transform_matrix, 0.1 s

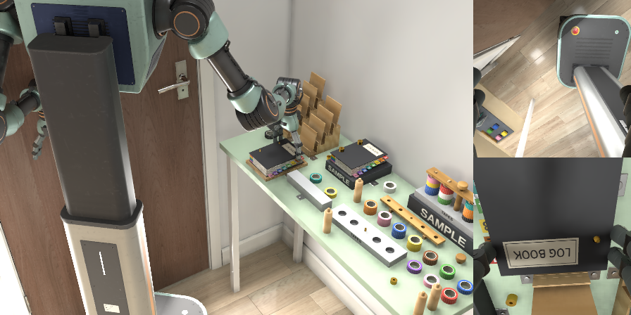R 420 -456 54, 5 -3 -100, 76 65 2, 106, tips 0 -62 146, 12 61 147, -12 61 147. L 140 242 139, -1 1 -100, -2 -100 -1, 126, tips 0 75 145, 12 -74 147, -12 -74 147. Base. Camera -1242 -590 1206, 80 15 -58, 17 -98 -2
right matrix: -0.651 0.758 0.046 0.420 0.757 0.652 -0.025 -0.456 -0.049 0.018 -0.999 0.054; gripper: 0.106; thumb: 0.000 -0.062 0.146; index: 0.012 0.061 0.147; middle: -0.012 0.061 0.147
left matrix: 1.000 -0.021 -0.007 0.140 -0.021 -1.000 0.010 0.242 -0.007 -0.010 -1.000 0.139; gripper: 0.126; thumb: 0.000 0.075 0.145; index: 0.012 -0.074 0.147; middle: -0.012 -0.074 0.147
base: 0.000 0.000 0.000

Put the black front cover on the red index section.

right matrix: -0.651 0.758 0.045 0.419 0.757 0.652 -0.025 -0.456 -0.048 0.018 -0.999 0.054; gripper: 0.109; thumb: 0.000 -0.064 0.146; index: 0.012 0.064 0.147; middle: -0.012 0.064 0.147
left matrix: 1.000 -0.021 -0.006 0.140 -0.021 -1.000 0.010 0.242 -0.007 -0.010 -1.000 0.139
